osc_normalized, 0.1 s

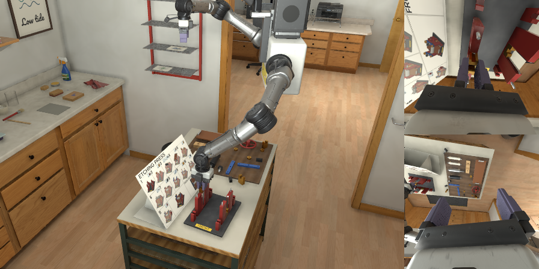R 544 -87 699, 0 0 -100, 0 -100 0, 94. L 404 547 154, 0 -2 -100, -92 38 -1, 16. Base. Camera 345 1841 1195, 4 -86 -50, -100 -5 1

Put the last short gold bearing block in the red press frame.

[0.000, 0.000, 0.000, 0.000, 0.000, 0.000, -1.00, 0.001, 0.002, -0.046, 0.000, 0.000, 0.000, 1.00, 0.000, 0.000, 0.000]
